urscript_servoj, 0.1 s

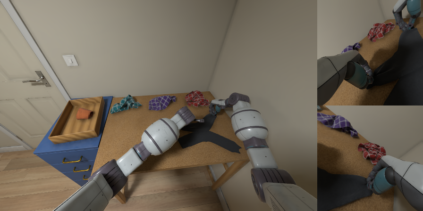R joints 44 30 3 72 40 -68 -24, 799 -512 827, 1 0 -100, 98 19 1, 0, tips 21 52 151, 29 69 154, 6 66 152. L joints 55 -1 -57 83 2 -80 50, 706 -227 827, 2 0 -100, -99 13 -2, 0, tips 21 -52 151, 29 -70 154, 6 -66 152. Torso joints 522. Base. Head -6 41. Camera 169 -9 1504, 75 -8 -66, -10 -99 0
servoj([0.7649, 0.5186, 0.0576, 1.2629, 0.6928, -1.1891, -0.4172]) # right
rq_move(255) # right
set_thumb([0.021, 0.052, 0.151]) # right
set_index([0.029, 0.069, 0.154]) # right
set_middle([0.006, 0.066, 0.152]) # right
servoj([0.9544, -0.0182, -0.9921, 1.4422, 0.0336, -1.3944, 0.8799]) # left
rq_move(255) # left
set_thumb([0.021, -0.052, 0.151]) # left
set_index([0.029, -0.070, 0.154]) # left
set_middle([0.006, -0.066, 0.152]) # left
set_torso([0.522])
set_base([0.000, 0.000, 0.0000])
set_head([-0.1009, 0.7203])

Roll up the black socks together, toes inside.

servoj([0.7592, 0.5400, 0.0630, 1.3348, 0.6959, -1.2657, -0.3719]) # right
set_thumb([0.024, 0.070, 0.144]) # right
set_index([0.029, 0.054, 0.148]) # right
set_middle([0.006, 0.062, 0.150]) # right
servoj([0.9867, -0.0174, -1.0053, 1.4851, 0.0641, -1.4754, 0.9148]) # left
set_thumb([0.024, -0.071, 0.143]) # left
set_index([0.029, -0.054, 0.148]) # left
set_middle([0.006, -0.063, 0.151]) # left
set_torso([0.523])
